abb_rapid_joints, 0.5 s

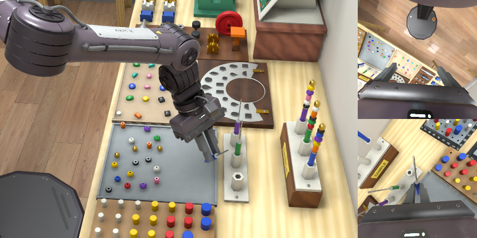R joints 83 75 -107 90 -57 -27 -1, 484 -534 105, 24 -37 -90, -95 -26 -15, 12. L joints 155 7 -109 116 -46 53 -150, 304 -52 413, 0 0 -100, 0 100 0, 110. Torso joints 856. Base. Camera 85 -1170 922, 32 65 -69, 90 -43 2
T_ROB_R: MoveAbsJ [83.4,75.3,-107.5,90.2,-57.2,-26.7,-1.1], vmax, fine, tool0;
T_ROB_R: g_MoveTo 11.9;
T_ROB_L: MoveAbsJ [155.3,6.9,-108.8,115.7,-46.0,53.0,-150.3], vmax, fine, tool0;
T_ROB_L: g_MoveTo 110.0;
Set_torso [855.6];
Set_base [0.0,0.0,0.0];

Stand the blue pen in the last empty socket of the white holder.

T_ROB_R: MoveAbsJ [82.7,73.3,-110.4,93.4,-52.2,-46.7,-8.0], vmax, fine, tool0;
T_ROB_R: g_MoveTo 8.0;
Set_base [-0.1,0.0,0.0];
